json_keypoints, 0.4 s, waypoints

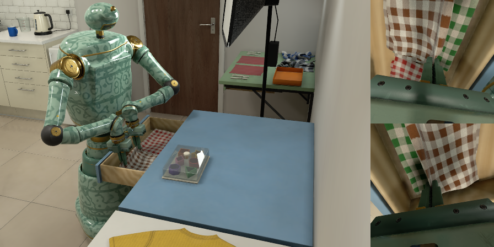R 305 -176 728, 13 3 -99, 97 22 13, 3. L 265 -11 726, 14 3 -99, -97 -21 -14, 3. Base. Camera 1334 -1306 1638, -46 78 -43, 86 51 -2
{"right": {"points": [289.7, -179.2, 847.0, 294.0, -178.5, 726.5, 316.2, -173.5, 729.5]}, "left": {"points": [248.6, -13.9, 845.0, 254.2, -13.1, 724.6, 276.6, -8.3, 727.9]}, "base": [0.0, 0.0, 0.000]}

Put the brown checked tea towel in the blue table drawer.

{"right": {"points": [280.5, -182.0, 839.1, 281.2, -181.9, 718.7, 300.6, -177.5, 720.4]}, "left": {"points": [238.0, -15.6, 836.9, 240.5, -15.4, 716.5, 259.9, -11.2, 718.6]}}
